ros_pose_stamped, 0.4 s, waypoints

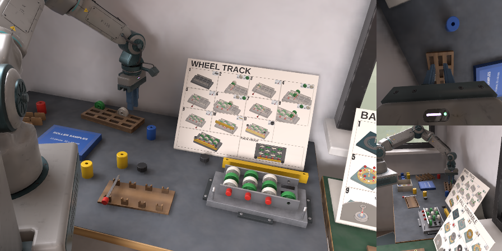R 589 -273 86, 0 -1 -100, -83 56 0, 20. Base. Camera -526 -219 648, 85 -20 -50, -19 -98 7
pose: {position: {x: 0.5890, y: -0.2727, z: 0.0859}, orientation: {x: 0.470, y: -0.883, z: 0.003, w: 0.003}}
gripper: {position: 0.0201}
base: {forward: 0.0000, left: 0.0000, turn_left: 0.000}

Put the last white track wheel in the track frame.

pose: {position: {x: 0.6420, y: -0.2403, z: 0.0761}, orientation: {x: 0.466, y: -0.885, z: 0.002, w: -0.001}}
